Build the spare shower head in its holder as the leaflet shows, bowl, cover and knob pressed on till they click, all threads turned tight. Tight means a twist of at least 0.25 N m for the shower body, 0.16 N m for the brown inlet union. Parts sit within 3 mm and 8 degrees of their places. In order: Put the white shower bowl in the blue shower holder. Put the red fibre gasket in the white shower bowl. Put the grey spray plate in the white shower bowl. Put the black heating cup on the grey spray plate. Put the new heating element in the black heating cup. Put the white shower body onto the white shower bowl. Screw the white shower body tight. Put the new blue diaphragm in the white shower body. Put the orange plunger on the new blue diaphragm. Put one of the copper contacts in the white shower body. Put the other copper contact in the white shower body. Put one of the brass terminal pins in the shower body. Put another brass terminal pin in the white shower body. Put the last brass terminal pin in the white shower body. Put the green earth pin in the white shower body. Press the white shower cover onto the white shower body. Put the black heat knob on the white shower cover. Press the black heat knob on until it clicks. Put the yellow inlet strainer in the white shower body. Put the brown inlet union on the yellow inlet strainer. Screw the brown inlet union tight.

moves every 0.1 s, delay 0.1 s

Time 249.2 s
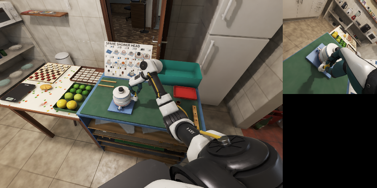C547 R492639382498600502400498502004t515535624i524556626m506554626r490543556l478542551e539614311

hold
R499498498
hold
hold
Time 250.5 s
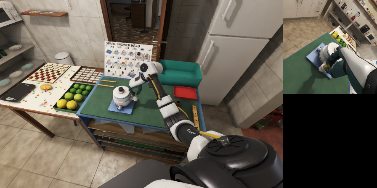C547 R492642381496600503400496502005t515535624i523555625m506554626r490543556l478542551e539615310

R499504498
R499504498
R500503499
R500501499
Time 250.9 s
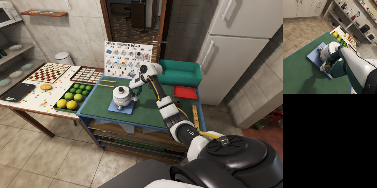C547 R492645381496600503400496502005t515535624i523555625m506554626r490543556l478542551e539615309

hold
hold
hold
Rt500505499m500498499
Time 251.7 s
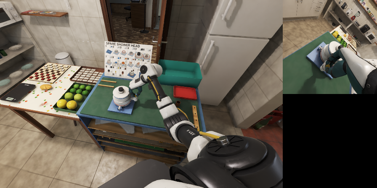C547 R492645382496600503400496502007t515534624i524556626m506554626r490543556l478542551e539615309

Rt500494500i500508500m500510500r500498504l501498502
Rt500498500i500505500m500510500r500499504l501497503
Rm501507500r500498507l501498506
R500496498m501504500l500500504
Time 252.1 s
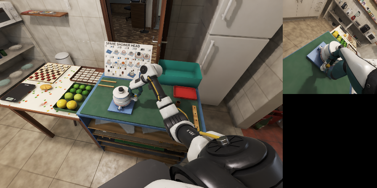C547 R492645381496600503400496502019t515529624i524563625m506562625r490541559l479539553e539615309

R500485499m501503501r500500504l500500503
R504475499r500500502l500500502
R521474499m500499500r500500502
R541480498m500498500r500500502l500500502
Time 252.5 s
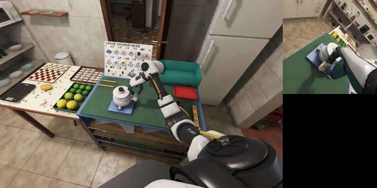C547 R494639381496600503400496502020t515530624i524563625m507566625r490541564l478539558e541614310

R552488498499500500500r500500502
R555494498l501500501
R555498498499500499500
R553499499
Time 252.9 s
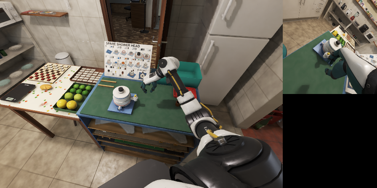C547 R516635381497600502400497502019t515530624i524563625m507564625r490540566l479539559e562609310

R554502499499500499500
R554505498499500499500
R553509498499500499500
R553512499499500498500
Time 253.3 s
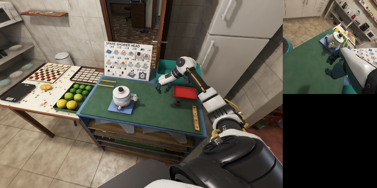C547 R539637381498600501400498502019t515530624i524563625m507564625r490541566l479539559e582599307

R551517499
R547521498
R540528499
R530533499
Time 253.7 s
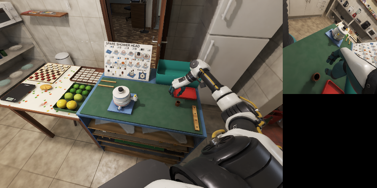C547 R561646381499600500400499502019t515530624i524563625m507564625r490541566l479539559e591592305

R515530498
R505523498
R500511499500500499500
hold
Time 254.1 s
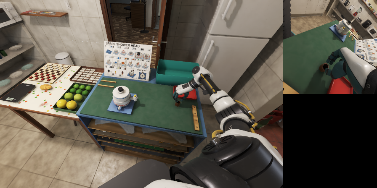C547 R567658381499600500400499502019t515530624i524563625m507564625r490541566l479539559e587596305

hold
R499498498
Rt500494500i500507500m500506500
Rt500488500i500512500m500512500
hold
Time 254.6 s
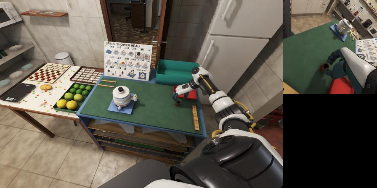C547 R567658381500600500400500502019t515530624i524563625m507564625r490541566l479539559e586596306

hold
hold
hold
R499499499
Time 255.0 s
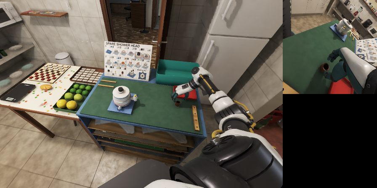C547 R567658381500600500400500502042t515518624i524575625m507575625r490541566l479539559e586596305

R499502499
R499506499
R499509498
R499510498
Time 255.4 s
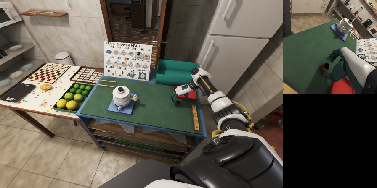C547 R567661381500600500400500502043t515518624i524575625m507576625r490541566l479539559e585597306

R499508499
R499505499
R499502498500500499500
hold
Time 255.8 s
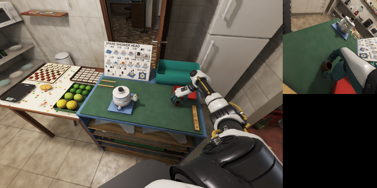C547 R567665381500600500400500502043t515518624i524575625m507576625r490541566l479539559e583599307

hold
R500498499
hold
hold
Rt500505500i500495500m500495500
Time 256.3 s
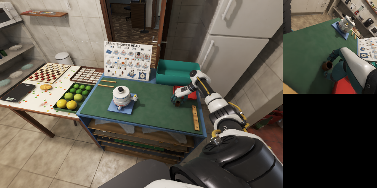C547 R567665381500600500400500502043t515518624i524575625m507576625r490541566l479539559e582599307

hold
Rt500505500i500495500m500495500
Rt500504500i500495500m500495500
Rt500504500i500495500m500495500
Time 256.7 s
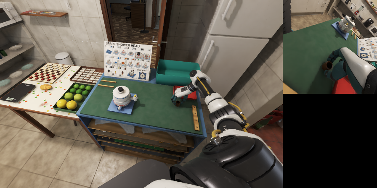C547 R567665381500600500400500502033t515523624i524570625m507570625r490541566l479539559e582599307

Ri500495500m500495500
Rt500501500i500495500m500495500
Ri500499500m500499500
Rt501506499i500498499m500498499r500500499l500500499
Rt501512497i499496498m499497498r500500497l500500497
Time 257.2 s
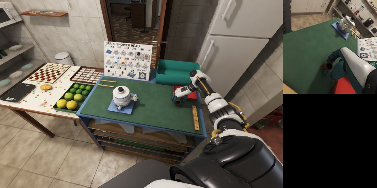C547 R567665381500600500400500502027t515523624i524566626m507566626r490541566l479539559e582599307

R499496499
R499486499i499494499m500495498r500500497
R497475499500499500500t501509498r500500497l501501498
R491465498500498500500l501501498
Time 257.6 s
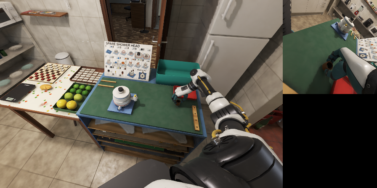C547 R567661381501600500400501502025t515526624i524566625m506566625r490540563l479539557e583598306

R483459498500498500500r500500497l501501498
R473460498500497500500r500500497l500500498
R464464498500495500500
R458469500500494500500r500501497l500500498
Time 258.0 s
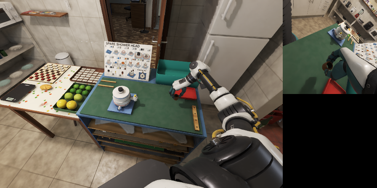C547 R560647381501600500400501498025t515526624i524566626m507566625r490540560l479540554e588594306

R454475500500493501500
R451480500500492501500
R451484499500492500500t500509498r500501499l500501499
R450487499500491500500
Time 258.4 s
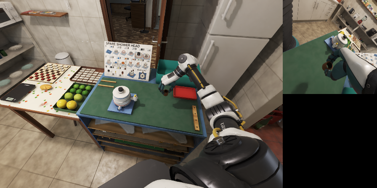C547 R539636381500600500401500486025t515526624i524566626m507566625r490541557l479540552e579598310

R449489499500491500500
R449492499500492500500r500501499l500501499
R449495499500493500500
R449498499500495500500
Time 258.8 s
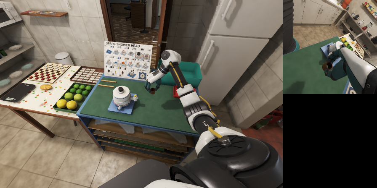C547 R517632381500600500403500474025t515526624i524566626m507566625r490542556l478542551e559604316

R450500499500496500500
R454504499501496500500
R460508498
R475512498500499500500
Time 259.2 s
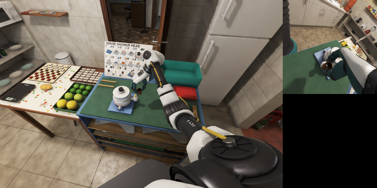C547 R497634381500600500405500468025t515526624i524566626m507566625r490543556l478542551e538606318

R488514498500499500500
R497509499
hold
hold
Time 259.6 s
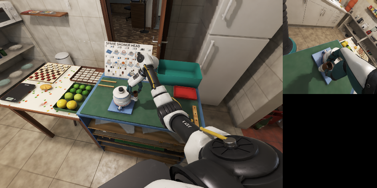C547 R492639381500600500406500467025t515526624i524566626m507566625r490543556l478542551e532606318

hold
R499499498
R500501499499501500500
R500503499498501500500
R500503500
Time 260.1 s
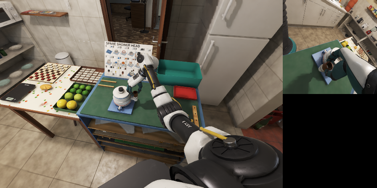C547 R492640381500600499405500468025t515526624i524566626m507566625r490543556l478542551e532606318

R500503499
R500502499
R500502498
R500498498
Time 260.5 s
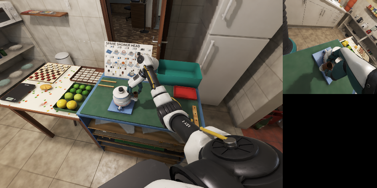C547 R492642382500600498405499468025t515526624i524565626m507566625r490543556l478542551e531606318

hold
hold
hold
hold
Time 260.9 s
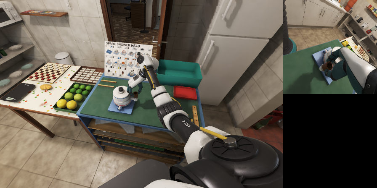C547 R492642382500600498405499468025t514526624i524565626m507566625r490543556l478542551e531606318

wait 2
R499498499500506500500
R499499499500514500500
R500500498500518500500
R500499498500519500500
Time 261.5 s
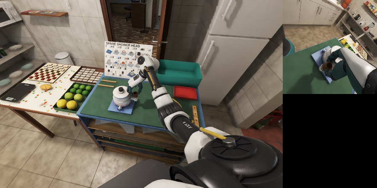C547 R492642382500600498403499477025t514526624i524565626m507566625r490543556l478542551e533608316

R499499498500518500500
R499499499500518500500
R500499499500512500500
R500499498
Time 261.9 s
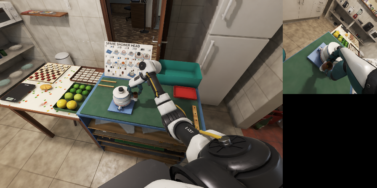C547 R492642382499600498400500505025t514526624i524565626m507566625r490543556l478542551e537614311

hold
hold
R499498499500501499500t502510498i499494498
R499499499500507499500
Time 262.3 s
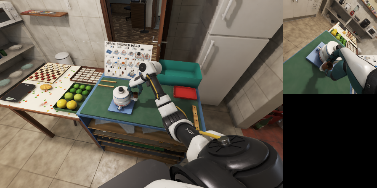C547 R492642382499600498400499509025t514526624i524565626m507566625r490543556l478542551e538614310

R499499498501514500500
R500500498501517500500
R500499498500518500500
R499499499500519500500
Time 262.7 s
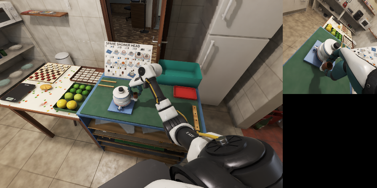C547 R492643382500600498403500526025t515526624i524565625m507566625r490543556l478542551e539617307

R499500499500518500500
R499499499500512500500
hold
hold
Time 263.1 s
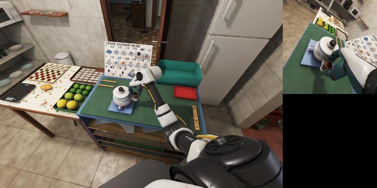C547 R492643382499600498413500549025t515525624i524565625m507566625r490543556l478542551e538621302

R500499499501501500500
R500499499501506500500
R499499499500513500500
R499500499500517500500
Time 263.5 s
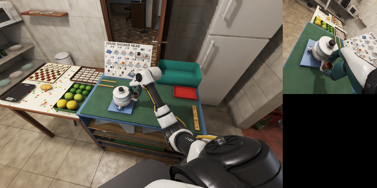C547 R492643382499600499416500554025t515525624i524565625m507565625r490543556l478542551e538621301

R499500499500518500500
R499499499500517500500
R499499499500517500500
R499499500500518499500
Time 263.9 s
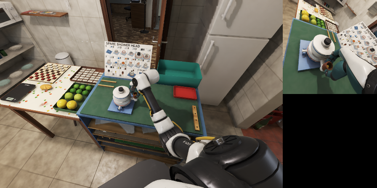C547 R492643382498600499433500574025t515525624i524565625m507565625r490543556l478542551e534624297

R499499500500518499500
R499500499500518500500
R500499500501517500500t501510498i499495499m500497499
R499499500500517500500
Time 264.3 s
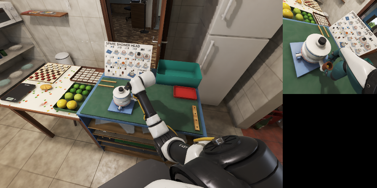C547 R492643382498600499456500590025t515525624i524565625m507565625r490543556l478542551e528626293

R499500500500518500500
R499500500500518499500
R499500500500517499500
R499500500500517499500
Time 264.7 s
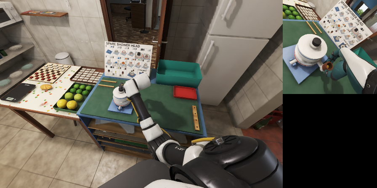C547 R492643382498600500480500598025t514525624i524565625m507565625r490543556l478542551e522626290

R500499500500518500500
R500499500500518500500
R499500500500517499500
R499500500500512499500
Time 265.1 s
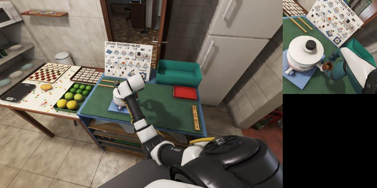C547 R492643382498600500507500600025t514525624i524565625m507565625r490543556l478542551e516625288

hold
hold
R500498499500496499500t502509499i499496499
R501498500500490499500t501504500i500498500m500499500
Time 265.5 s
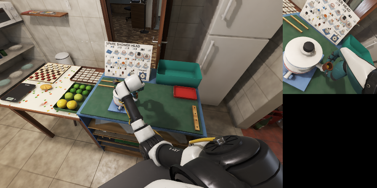C547 R492643382498600500514500599025t514525624i524564625m507565625r490543556l478542551e514625288

R501499500500473499500t500499500i500501500m500501500
R500499499500456500500t499498500i500503500m500503500
R500499499500448500500t498496499i500505500m500506500
R500498499501447501500t499495500i500508500m500507500r500500503l500499503
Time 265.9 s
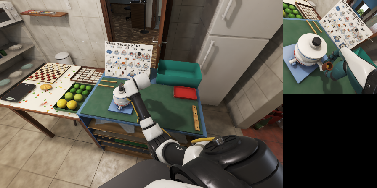C547 R492644382499600499467501595030t515522625i524567625m507567625r490543556l478542551e522626290

R499497499501447501500t500498500i500506500r500499504
R499497499500446501500t501500500r500498507l501498506
R499497499500446501500l500499503
R499497499500446501500r499500504l500500503
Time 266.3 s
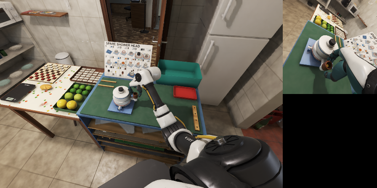C547 R492644382500600499410501543039t514520624i524573625m507573625r490541561l478540555e537621301

R499497498500446501500r500500502l500500502
R497497497499450501500m500504501r500500502
R496497497499468501500m500506502
Ri500499500r500500502l500500501
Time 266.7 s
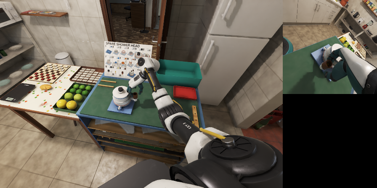C548 R492643382500600499404500472036t515520624i524574626m506569624r490541565l478540558e533608316

R499498497500497500500m500507502
Rm501508502
Rm501507501l501499501
hold
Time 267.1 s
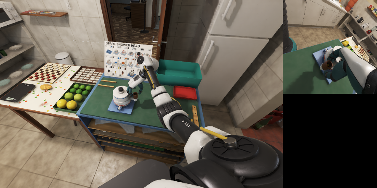C547 R492643382500600499406500467038t515520624i524573626m506572626r490541566l478540559e531606318

R497499498501500500500m500506500
R496499497
R497498497501500500500
R497498497
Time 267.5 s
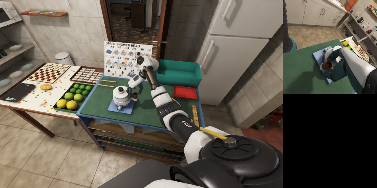C547 R492643382500600500405500467037t515520624i524573626m507572625r490541566l479539559e531606318

hold
Rm499507501
Rt500505500i500495500m500499501
R497499498500501500500m500497501
R497499498500503500500i500494500m500496500
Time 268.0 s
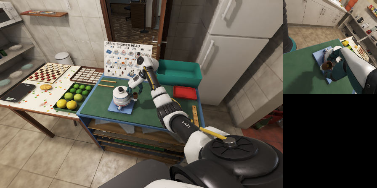C547 R492643382500600500405500467036t515521624i524572626m506572625r490541566l479539559e531607317

R499499498500504500500t500504500i500494500m500495500
R500499499500507500500t500499500i500494500m500495500
R500499499500524499500i500497500
R500499499500543499500t501503499m499500499
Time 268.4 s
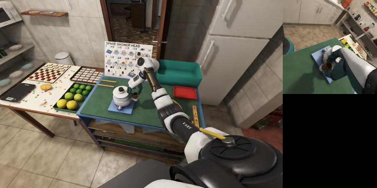C547 R492643382500600500403500478027t514523624i524566626m507565626r490541566l479539559e533608316

R500499499501553500500t501510499i499497499m499499499r500500498l500500499
R500498499500493500500t502513498i499494498m498496498r500500497l500500497
R499498499i499493498m499493498l501500497
Rt501510498r500500497
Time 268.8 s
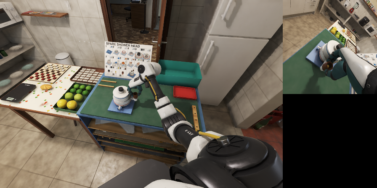C547 R492643382501600499400501504025t516526624i524566626m506566626r490541564l479539558e537615310

Rt498510497i499492497m501496498r500500497l501501498
Rt496510497l500500498
Ri498493498r500500497l500500498
Rt497508498i499494499m500497499l500500498
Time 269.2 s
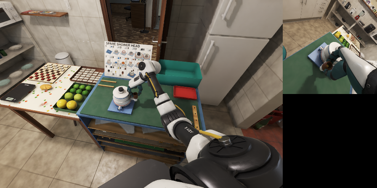C547 R492643382500600499400500498024t517526624i524565625m506565625r490541561l479540555e536613312

R499498498501497500500t500503500i500498500m500499500r500501500l500501500
R499498498501493500500t501499500i500501500m500501500r500500502l500500501
R499499499500483499500t501497500i500503500m500503500r500500502
R499499498500474499500t500495500i500505500m500505500
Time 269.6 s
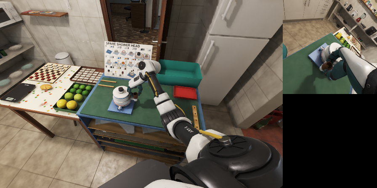C547 R491643382500600500400500490026t517525624i524566626m506565625r490541561l479540555e536612312

R499498498500480500500t499494500i500507500m500509500r500500502l500500502
R499498497500492500500t498497500m501511500l500500503
Rt498500500i499503499m501511500l500500503
Rm501511501r500500502
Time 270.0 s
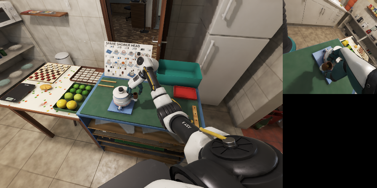C548 R492643381500600500405500468037t516519624i524573626m506569624r491541563l478539557e531607317

Rt499506500i499494500m501501502r500500503l500500502
R498499499500501500500t500506500i500496500m500499501
R498499499500503500500i500496500m500497501
R499499499500504499500t500501500i500495500m499496500
